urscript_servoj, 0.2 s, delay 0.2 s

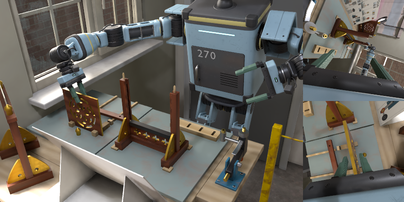R joints 99 45 -85 44 -70 91 -91, 581 -423 184, 0 40 -92, 100 -1 0, 35. L joints 57 87 -41 129 -49 37 -135, 392 234 313, 38 -83 -40, 16 -37 92, 110. Torso joints 501. Base. Camera 1386 527 824, -71 -50 -49, -56 83 -5
servoj([1.7233, 0.7910, -1.4823, 0.7629, -1.2184, 1.5887, -1.5857]) # right
rq_move(174) # right
servoj([0.9904, 1.5198, -0.7198, 2.2430, -0.8593, 0.6460, -2.3543]) # left
rq_move(0) # left
set_torso([0.501])
set_base([0.000, 0.000, 0.0000])

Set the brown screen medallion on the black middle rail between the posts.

rq_move(255) # right
set_base([0.000, 0.000, 0.0001])
